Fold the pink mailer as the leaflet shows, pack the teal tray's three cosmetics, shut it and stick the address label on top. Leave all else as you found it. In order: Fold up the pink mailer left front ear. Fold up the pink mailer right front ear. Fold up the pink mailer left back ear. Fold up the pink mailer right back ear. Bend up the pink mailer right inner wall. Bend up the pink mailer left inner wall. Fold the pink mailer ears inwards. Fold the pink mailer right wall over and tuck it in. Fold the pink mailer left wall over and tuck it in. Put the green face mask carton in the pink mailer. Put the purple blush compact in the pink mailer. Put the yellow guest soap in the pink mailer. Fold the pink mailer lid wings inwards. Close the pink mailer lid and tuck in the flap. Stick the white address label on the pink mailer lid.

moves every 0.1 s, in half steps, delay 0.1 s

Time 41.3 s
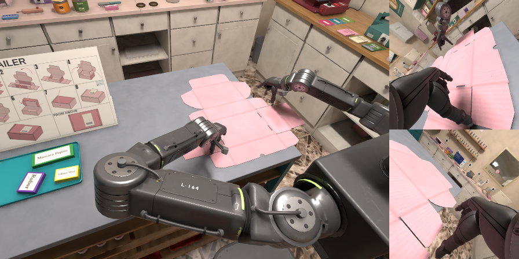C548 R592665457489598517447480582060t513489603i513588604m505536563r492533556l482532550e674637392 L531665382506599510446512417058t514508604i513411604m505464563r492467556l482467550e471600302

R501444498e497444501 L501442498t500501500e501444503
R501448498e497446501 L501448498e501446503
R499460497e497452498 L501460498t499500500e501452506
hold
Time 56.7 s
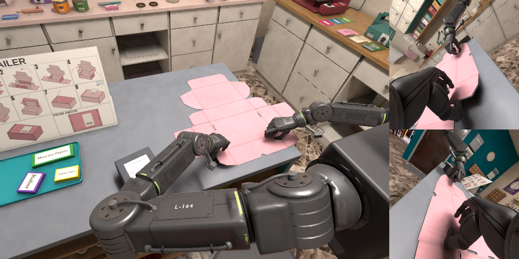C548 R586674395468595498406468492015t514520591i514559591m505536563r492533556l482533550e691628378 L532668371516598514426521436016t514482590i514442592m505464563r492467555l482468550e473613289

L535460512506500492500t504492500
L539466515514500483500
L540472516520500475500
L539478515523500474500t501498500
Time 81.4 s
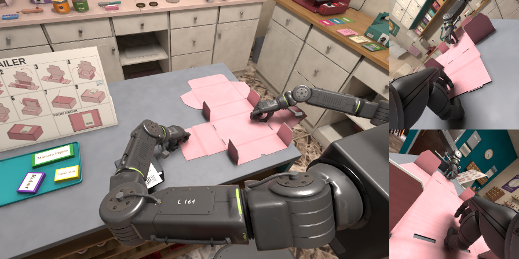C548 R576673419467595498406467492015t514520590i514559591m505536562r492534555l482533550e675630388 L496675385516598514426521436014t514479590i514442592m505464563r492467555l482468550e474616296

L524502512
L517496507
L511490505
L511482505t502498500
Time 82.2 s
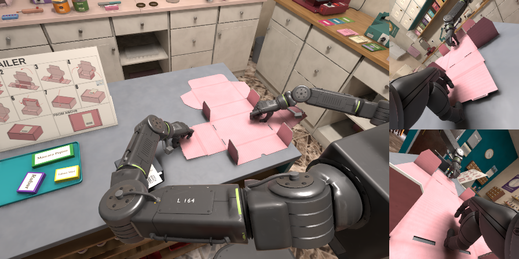C548 R575673418468595498406468492016t513519591i514559591m505536562r492534555l482533550e675630388 L499671386516598514425521437020t512485593i514442592m505464563r492467555l482468550e474615297

L533450513t504490496
L537454516503500495500t504490496
Rt504503499 L540460516508500488500t504489496
L544466518515500479500t504490496
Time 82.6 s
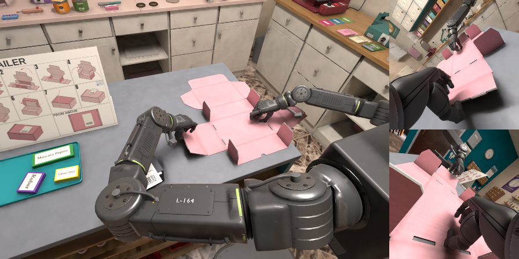C548 R575673418468595498406468492016t513519591i514559591m505536562r492534555l482533550e675630388 L503663388516598514425521437018t513483590i514442592m505464563r492467555l482468550e473613297

L546472517521500473500t503492499e502510494
L546482517520498475500
L544490518516498480500t499502503
Rt504503500 L542502517508498491500t498505503
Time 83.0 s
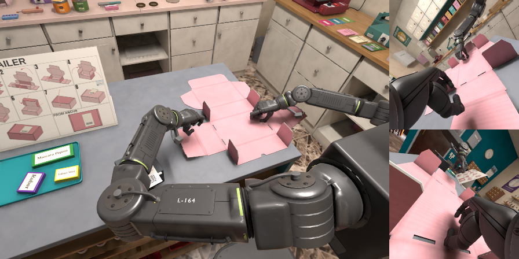C548 R575673419468595498406468492015t514520590i514559591m505536562r492534555l482533550e675630388 L510658391527593523429535440009t517474588i514442592m505464563r492467555l482468550e474614297

L536512515499500502500t498505502
L511514505493500510500
L481510492489500512500t499502500
L454514483488500514500
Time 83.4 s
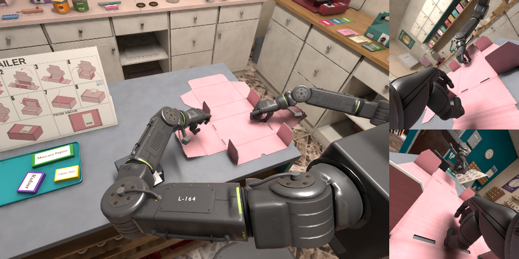C548 R575673419468595498406468492015t514520591i514559591m505536562r492534555l482533550e675630388 L516659393529593524430538440013t515479590i514442592m505464563r492467555l482468550e474615299

L438522474488500514500
Rt504503499 L428524470489500512500
R495514494 L428514470490500510500
R499500494 L444482479493500507500
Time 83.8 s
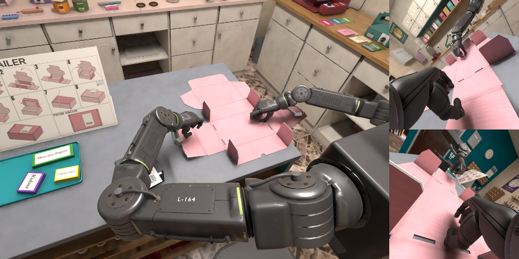C548 R575673419468595498406468492015t514520591i514559591m505536562r492534555l482533550e675630388 L507662390522596519427529438014t514480590i514442592m505464563r492467555l482468550e473614297

R501482496e509490501 L466450486
R504458498 L485448494
R506440499 L496464495
R507448497t498498500
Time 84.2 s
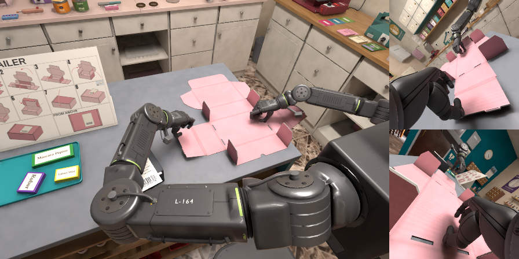C548 R575671418467594497406467492012t517522590i514559591m505536562r492534555l482533550e676629388 L499657387519597516427525437014t514480590i514442592m505464563r492467555l482468550e472610294

Rt497498501
Rt497498501
hold
hold
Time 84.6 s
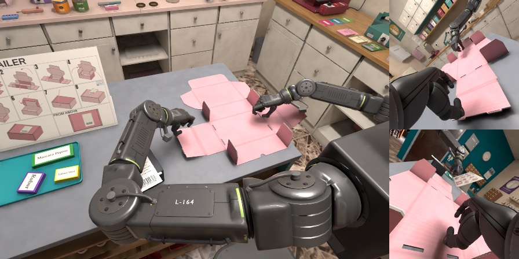C548 R576665418466594497406466492014t515521590i514559591m505536562r492534555l482533550e677626389 L500655387519597515426524437014t514480590i514442592m505464563r492467555l482468550e472609294

hold
hold
hold
R504500498
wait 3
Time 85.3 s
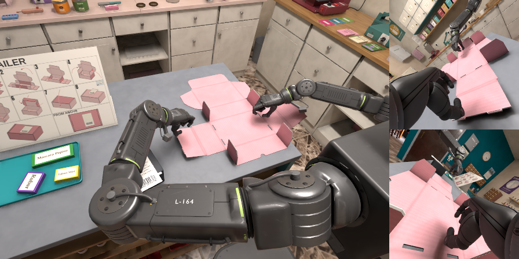C548 R576665418466594497406466493014t514521591i514559591m505536562r492534555l482533550e678626389 L500655387519597515426525437014t514480590i514442592m505464563r492467555l482468550e472609294

R502516497 L490522493498500503500
R501532496 L478544490497500505500
R501540496 L476560488497500505500e504512505
R499540497500502500500 L484562491
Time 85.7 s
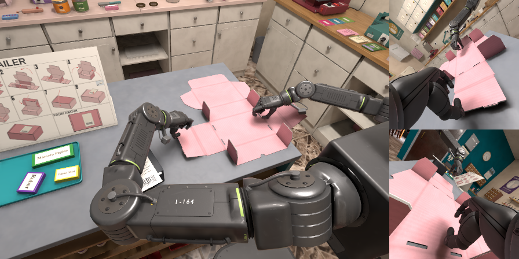C548 R576668418466594497406466492014t514521591i514559591m505536562r492534555l482533550e677627388 L497659386518597514426523437014t514480590i514442592m505464563r492467555l482468550e472610294

R499536497 L495558494
R501534498 L504554498499500502500
R498526496 L515540503
R495520494 L524524507
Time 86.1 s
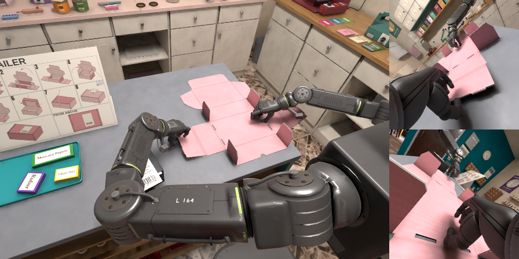C548 R576673418466594498406466493014t514521590i514559591m505536562r492534555l482533550e676630387 L496669385517598513426522436014t514480590i514442592m505464563r492467555l482468550e473613295

R493518495t500499500 L526510511
L524500512
Rt501499500 L524486512
L525474513t501496499
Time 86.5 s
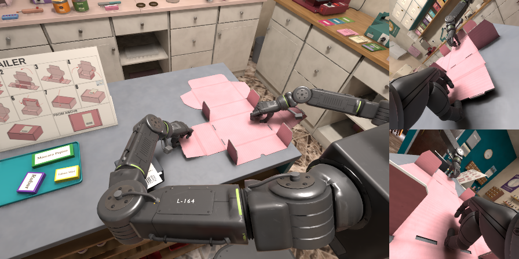C548 R575673418468595498406468493015t513520591i514559591m505536562r492534555l482533550e675630388 L499671386516598513426521436018t513483592i514442592m505464563r492467555l482468550e474614296

L524476512t502495498
Rt502501499 Lt503493497
Lt503491496
L513500506t504490496
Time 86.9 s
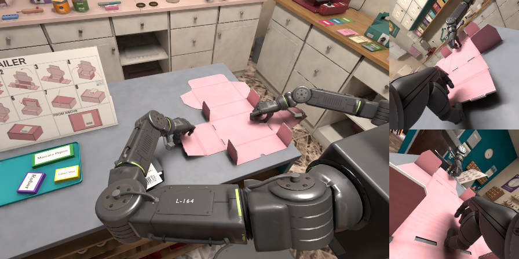C548 R575673418468595498406468493016t513519591i514559591m505536562r492534555l482533550e675630388 L500667386516598513426521436020t512485592i514442592m505464563r492467555l482468550e473613297

Lt504489496
Lt504489496
Rt503501499 Lt504488496
Rt503502499
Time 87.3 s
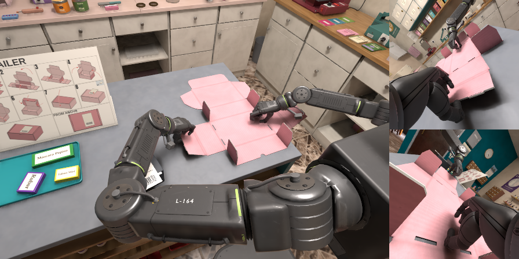C548 R575673418468595499406468493015t513519591i514559591m505536562r492534555l482533550e675630388 L500666386516598513426521436017t513483589i514442592m505464563r492467555l482468550e473613297

Lt503490499
hold
L514508507500500500500t503492500
Lt503492501
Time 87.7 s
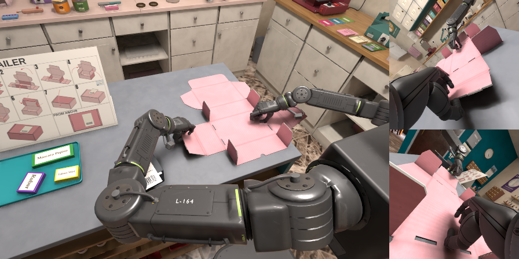C548 R575673418468595499406468493015t513520590i514559591m505536562r492534555l482533550e675630388 L500666386516598513426521436015t514480587i514442592m505464563r492467555l482468550e473613297

hold
L518502510
Rt504502499 L524490512
L533478516501500498500
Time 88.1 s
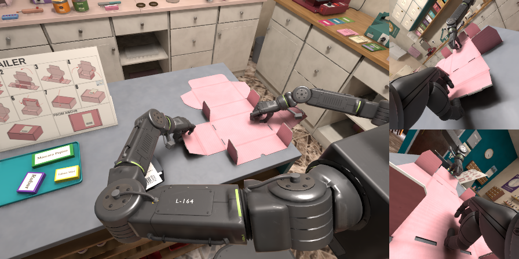C548 R575673418468595499406468493015t513520590i514559591m505536562r492534555l482533550e675630388 L501666387516598513425521437014t514480588i514442592m505464563r492467555l482468550e473613297

L539474517502500497500
Rt504502500 L542474520507500490500
Rt504502500 L545478519515500481500
L545484519520500475500
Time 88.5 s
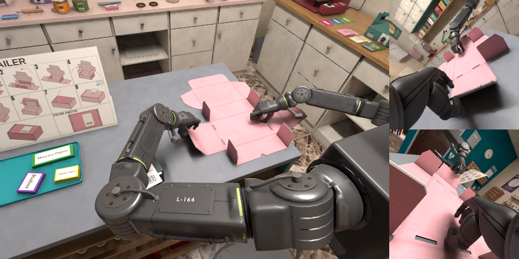C548 R575673418468595498406468493014t514521590i514559591m505536562r492534555l482533550e675630388 L507659389520597516426526438009t516474586i514442592m505464563r492467555l482468550e473612298

L545492519523500474500t500499504e506522495
L544502518516500480500t499503504e506520502
L542514520507500493500t498506505
L525514513498500503500t498506504
